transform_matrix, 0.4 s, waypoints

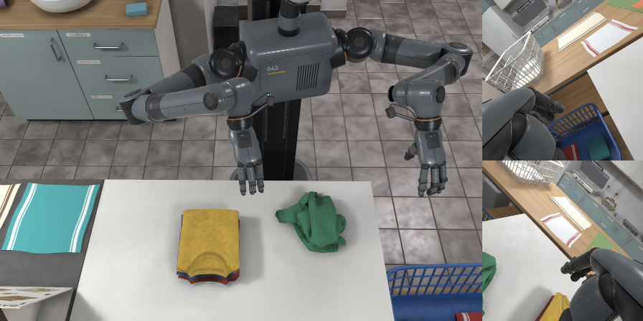R 478 -205 282, 0 0 -100, 100 0 0, 96, tips 17 -13 122, 29 106 123, 6 107 125, -18 107 121. L 561 231 259, 0 0 -100, -100 0 0, 96, tips 17 13 122, 29 -106 123, 6 -107 125, -18 -107 121. Base. Camera 1189 -338 1284, -60 9 -80, 19 98 -3
right matrix: 0.000 1.000 -0.002 0.478 1.000 0.000 0.001 -0.205 0.001 -0.002 -1.000 0.282; gripper: 0.096; thumb: 0.017 -0.013 0.122; index: 0.029 0.106 0.123; middle: 0.006 0.107 0.125; ring: -0.018 0.107 0.121
left matrix: 0.000 -1.000 -0.002 0.561 -1.000 0.000 0.001 0.231 -0.001 0.002 -1.000 0.259; gripper: 0.096; thumb: 0.017 0.013 0.122; index: 0.029 -0.106 0.123; middle: 0.006 -0.107 0.125; ring: -0.018 -0.107 0.121
base: 0.000 0.000 0.000

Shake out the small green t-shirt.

right matrix: 0.000 1.000 0.000 0.477 1.000 0.000 0.000 -0.204 0.000 0.000 -1.000 0.283
left matrix: 0.000 -1.000 0.000 0.560 -1.000 0.000 0.000 0.231 0.000 0.000 -1.000 0.260
base: 0.007 0.000 -0.152
